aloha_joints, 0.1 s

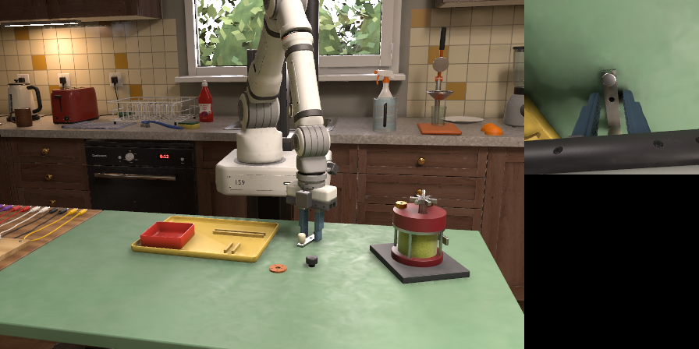R joints -25 36 120 0 24 52, 463 192 16, -1 0 -100, 44 90 -1, 27. Torso joints 535. Base. Camera 1568 271 438, -96 -17 -24, -17 99 -2
[-0.444, 0.636, 2.102, -0.001, 0.410, 0.901, 0.24, 0.535, 0.000, 0.000, 0.000]

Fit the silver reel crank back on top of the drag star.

[-0.444, 0.644, 2.102, -0.001, 0.402, 0.902, 0.24, 0.535, 0.000, 0.000, 0.000]
